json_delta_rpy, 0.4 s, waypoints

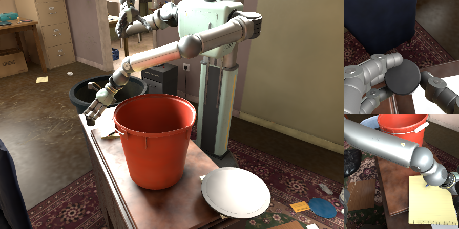R 409 -205 420, 50 71 -50, 79 -61 -8, 126, tips 0 -75 145, 23 74 147, 0 74 147, -23 74 147. L 705 -228 70, 59 -36 -72, -62 -77 -12, 37, tips 0 29 145, 23 -8 146, 0 -26 146, -23 -16 146. Camera 1313 753 697, -68 -54 -50, -63 78 1

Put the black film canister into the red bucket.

{"right": {"position": {"x": 0.2, "y": 0.8, "z": 0.0}, "rotation": {"roll": -0.1, "pitch": 0.0, "yaw": 0.0}}, "left": {"position": {"x": 19.7, "y": 117.0, "z": 100.7}, "rotation": {"roll": -0.6, "pitch": 0.0, "yaw": 1.1}, "grip": 0.18, "thumb": {"thumb_x": 0.0, "thumb_y": -9.3, "thumb_z": -3.0}, "index": {"index_x": 0.0, "index_y": 5.5, "index_z": -1.7}, "middle": {"middle_x": 0.0, "middle_y": 4.0, "middle_z": -1.0}, "ring": {"ring_x": 0.0, "ring_y": 7.0, "ring_z": -2.0}}}
